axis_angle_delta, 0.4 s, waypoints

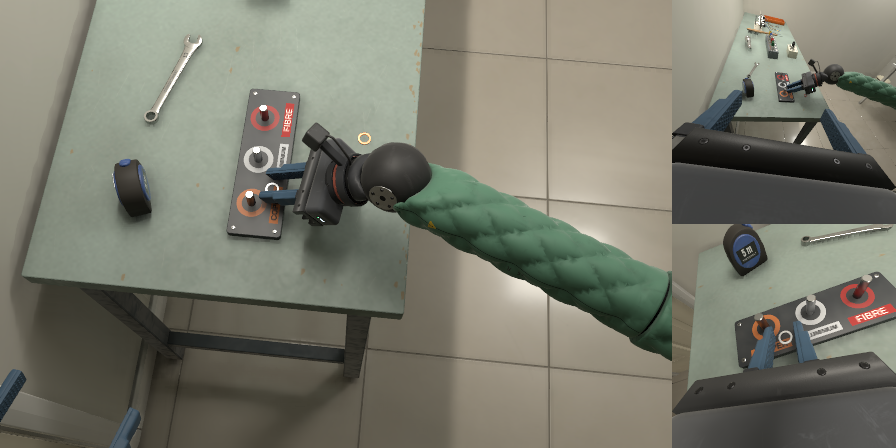R 730 159 25, 40 72 -57, 88 -48 0, 27. L 448 399 262, 81 -50 -30, -53 -85 -1, 110. Camera 308 176 942, 35 -9 -93, -25 -97 0

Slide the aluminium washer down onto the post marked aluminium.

right position: 0.0 0.0 -0.1; rotation: -0.93 0.29 -0.24 0.1; gripper: 2.0
left position: 0.0 0.0 0.0; rotation: 0.59 -0.80 0.08 0.1
